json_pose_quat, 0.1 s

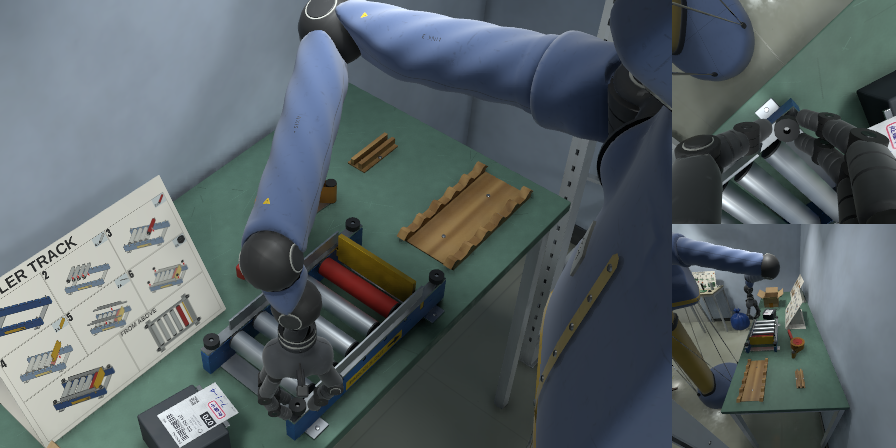R 532 -95 94, 0 -1 -100, 97 26 0, 26, tips 0 -25 176, 15 23 178, -15 24 179. Base. Camera 296 779 1460, 14 -68 -72, -98 -20 1
{"arm": {"position": [0.532, -0.095, 0.094], "rotation": [0.004, 0.608, 0.794, -0.002], "gripper": 0.026, "thumb": [0.000, -0.025, 0.176], "index": [0.015, 0.023, 0.178], "middle": [-0.015, 0.024, 0.179]}, "base": [0.000, 0.000, 0.000]}

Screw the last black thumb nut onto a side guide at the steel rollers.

{"arm": {"rotation": [0.004, 0.587, 0.810, -0.001], "gripper": 0.027, "thumb": [0.000, -0.026, 0.176], "index": [0.015, 0.024, 0.178], "middle": [-0.015, 0.025, 0.179]}}
